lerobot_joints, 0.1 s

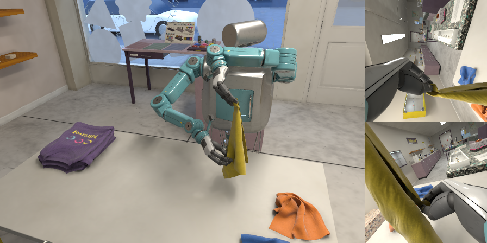R joints 66 27 -72 92 39 -24 98, 584 57 963, 1 91 -42, 100 -1 0, 0, tips 16 45 120, 21 57 124, 5 55 123. L joints 125 1 -93 78 52 -107 46, 579 55 1217, 26 66 -70, -96 13 -23, 0, tips 15 -42 125, 21 -49 125, 4 -46 125. Torso joints 278. Base. Camera 1457 180 1618, -82 -30 -48, -32 95 -4
{"right_j1.pos": 66.2, "right_j2.pos": 27.0, "right_j3.pos": -72.0, "right_j4.pos": 91.8, "right_j5.pos": 39.0, "right_j6.pos": -24.3, "right_j7.pos": 98.3, "right_grip.pos": 0, "right_thumb_x.pos": 15.6, "right_thumb_y.pos": 45.1, "right_thumb_z.pos": 120.5, "right_index_x.pos": 20.9, "right_index_y.pos": 56.6, "right_index_z.pos": 123.7, "right_middle_x.pos": 4.8, "right_middle_y.pos": 54.7, "right_middle_z.pos": 123.0, "left_j1.pos": 125.4, "left_j2.pos": 0.8, "left_j3.pos": -92.6, "left_j4.pos": 78.5, "left_j5.pos": 52.0, "left_j6.pos": -107.3, "left_j7.pos": 46.4, "left_grip.pos": 0, "left_thumb_x.pos": 14.6, "left_thumb_y.pos": -42.0, "left_thumb_z.pos": 124.7, "left_index_x.pos": 21.4, "left_index_y.pos": -49.5, "left_index_z.pos": 125.4, "left_middle_x.pos": 4.3, "left_middle_y.pos": -45.7, "left_middle_z.pos": 124.8, "t1.pos": 278.4, "forward.pos": 0.0, "left.pos": 0.0, "turn_left.pos": 0.0}

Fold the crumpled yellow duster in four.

{"right_j1.pos": 65.8, "right_j2.pos": 27.1, "right_j3.pos": -71.6, "right_j4.pos": 92.4, "right_j5.pos": 38.5, "right_j6.pos": -24.7, "right_j7.pos": 98.5, "right_grip.pos": 0, "right_thumb_x.pos": 16.6, "right_thumb_y.pos": 53.1, "right_thumb_z.pos": 118.5, "right_index_x.pos": 20.9, "right_index_y.pos": 48.6, "right_index_z.pos": 121.7, "right_middle_x.pos": 4.8, "right_middle_y.pos": 52.7, "right_middle_z.pos": 123.0, "left_j1.pos": 125.4, "left_j2.pos": 0.8, "left_j3.pos": -92.6, "left_j4.pos": 78.4, "left_j5.pos": 52.0, "left_j6.pos": -107.3, "left_j7.pos": 46.3, "left_grip.pos": 0, "left_thumb_x.pos": 19.9, "left_thumb_y.pos": -77.2, "left_thumb_z.pos": 105.9, "left_index_x.pos": 18.3, "left_index_y.pos": -25.1, "left_index_z.pos": 112.9, "left_middle_x.pos": 5.2, "left_middle_y.pos": -34.1, "left_middle_z.pos": 118.1, "t1.pos": 278.4, "forward.pos": 0.0, "left.pos": 0.0, "turn_left.pos": 0.0}
